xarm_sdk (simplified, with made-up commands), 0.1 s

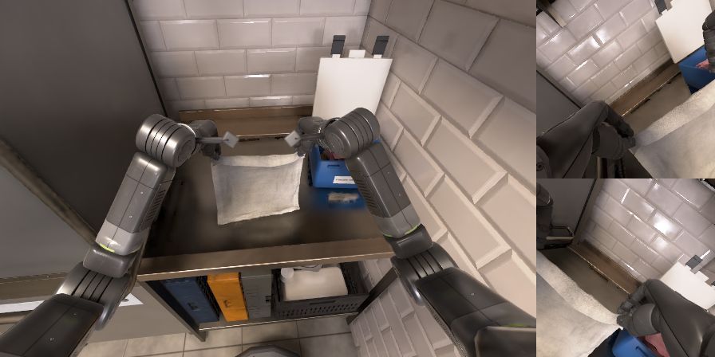R 555 -143 1080, 28 11 -95, 95 12 29, 0, tips 16 39 125, 22 54 127, 2 48 126, -13 47 121, -28 49 109. L 557 83 1084, 28 -10 -95, -95 11 -29, 0, tips 18 -37 125, 21 -53 126, 8 -50 126, -13 -47 122, -28 -49 110. Base. Head -6 46. Camera 73 -9 1476, 69 -7 -72, -10 -100 0
right.set_servo_cartesian([554.9, -142.9, 1079.7, 163.0, -4.1, 98.2])
right.set_gripper_position(0)
right.move_thumb(16.1, 38.9, 125.0)
right.move_index(22.2, 53.6, 126.6)
right.move_middle(2.0, 47.7, 125.6)
right.move_ring(-12.7, 46.8, 121.1)
right.move_little(-27.9, 49.5, 109.0)
left.set_servo_cartesian([557.4, 82.7, 1083.9, -163.1, -3.7, -98.0])
left.set_gripper_position(0)
left.move_thumb(17.6, -37.4, 125.0)
left.move_index(21.3, -52.6, 126.3)
left.move_middle(7.8, -49.7, 126.4)
left.move_ring(-12.8, -47.2, 121.9)
left.move_little(-28.1, -49.2, 109.5)
base.move(0.0, 0.0, 0.0)
head.move(-5.6, 45.7)

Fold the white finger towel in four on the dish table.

right.set_servo_cartesian([571.3, -142.7, 1066.3, 163.7, -3.8, 98.1])
right.move_thumb(20.1, 77.8, 104.2)
right.move_index(18.3, 27.7, 114.3)
right.move_middle(5.4, 37.2, 119.4)
right.move_ring(-12.7, 47.2, 121.1)
right.move_little(-27.8, 49.4, 109.0)
left.set_servo_cartesian([579.7, 82.4, 1070.6, -163.6, -3.7, -98.0])
left.move_thumb(19.9, -75.7, 104.7)
left.move_index(18.1, -29.1, 115.1)
left.move_middle(4.8, -37.6, 119.7)
left.move_ring(-12.8, -47.5, 121.9)
left.move_little(-27.9, -50.0, 109.5)
base.move(0.1, -0.2, 0.0)
head.move(-5.6, 45.8)
